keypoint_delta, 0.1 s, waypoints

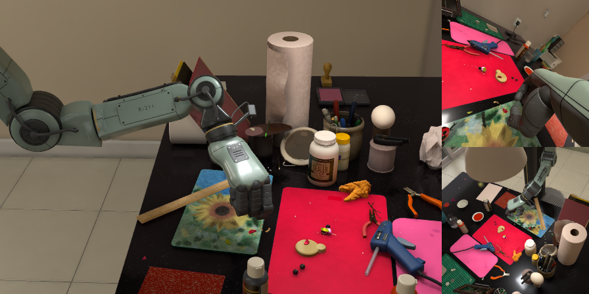R 49 731 996, 3 100 -6, 50 -7 -86, 4, tips 22 39 129, 24 73 131, 8 52 89, -14 49 80. Camera 783, -1 50 87, 100 2 0

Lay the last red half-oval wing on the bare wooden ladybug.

R500506500503499496499500505t500500500i500499500m500500500r500500500
